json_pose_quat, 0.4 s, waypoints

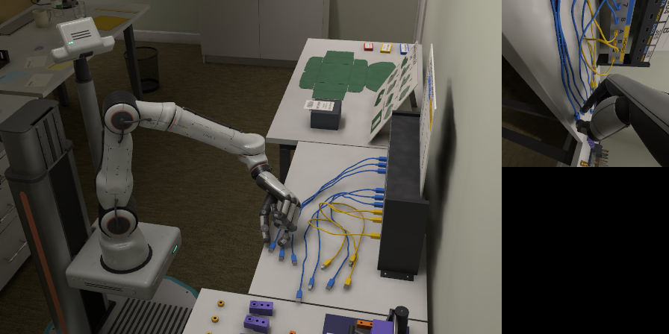R 562 3 28, -8 -76 -64, 100 -10 0, 8, tips 21 45 176, 22 88 177, 9 62 105, -14 57 93, -30 55 84. Base. Camera 846 -1270 1144, -22 81 -55, 97 24 -3
{"arm": {"position": [0.562, 0.003, 0.028], "rotation": [0.284, 0.672, 0.608, -0.313], "gripper": 0.008, "thumb": [0.021, 0.045, 0.176], "index": [0.022, 0.088, 0.177], "middle": [0.009, 0.062, 0.105], "ring": [-0.014, 0.057, 0.093], "little": [-0.030, 0.055, 0.084]}, "base": [0.000, 0.000, 0.000]}

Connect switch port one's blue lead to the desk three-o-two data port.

{"arm": {"position": [0.561, 0.002, 0.015], "gripper": 0.009, "thumb": [0.022, 0.044, 0.177], "index": [0.022, 0.089, 0.178], "little": [-0.029, 0.056, 0.085]}}
